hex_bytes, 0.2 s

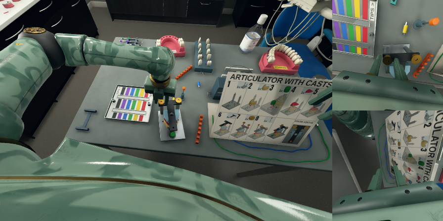R 386 286 172, 0 100 0, -1 0 100, 32. L -20 474 319, -1 100 0, 99 1 -17, 34. Base. Head 15 60. Camera 592, 0 87 50, 100 0 0

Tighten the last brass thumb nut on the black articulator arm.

800800800800800800B4E8008008008027FF7E0B1B800800800800800
